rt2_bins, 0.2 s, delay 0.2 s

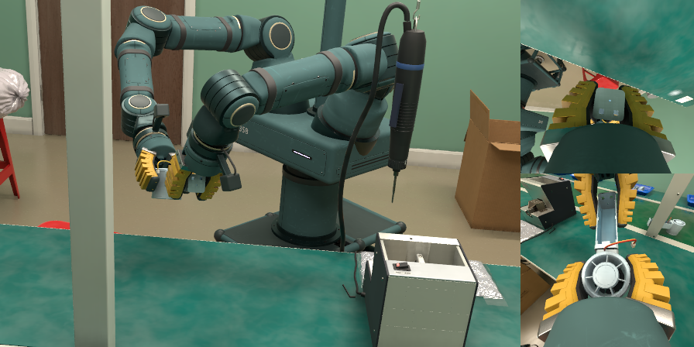R 664 225 125, 26 90 -34, 96 -20 22, 51. L 686 311 151, 3 -43 -90, 94 -29 17, 27. Camera 1327 1143 615, -64 -67 -38, -74 67 7

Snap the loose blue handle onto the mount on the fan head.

0 128 128 128 128 128 128 133 129 127 129 128 128 128 240
